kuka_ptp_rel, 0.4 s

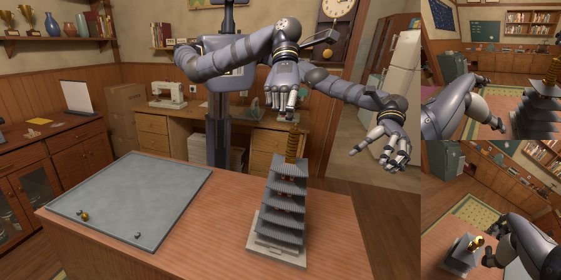R joints 82 4 -55 54 27 -95 74, 735 -77 409, 9 11 -99, 80 -61 0, 22, tips 16 21 106, 17 73 108, 7 43 74, -10 40 65, -21 39 58. L joints 71 13 -30 17 97 -55 -33, 786 145 293, 3 -70 -71, -93 24 -28, 96, tips 15 12 123, 21 -106 124, 4 -106 125, -13 -107 122, -28 -104 102. Torso joints 805. Base. Camera 1151 -387 580, -88 23 -42, 26 97 -1

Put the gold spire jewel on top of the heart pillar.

R: PTP_REL {A1 0.47, A2 2.06, A3 -1.26, A4 2.38, A5 1.98, A6 -0.78, A7 0.54}
R: GRIP(22.5)
L: PTP_REL {A1 -0.02, A2 0.07, A3 0.06, A4 -0.02, A5 0.06, A6 -0.07, A7 -0.09}
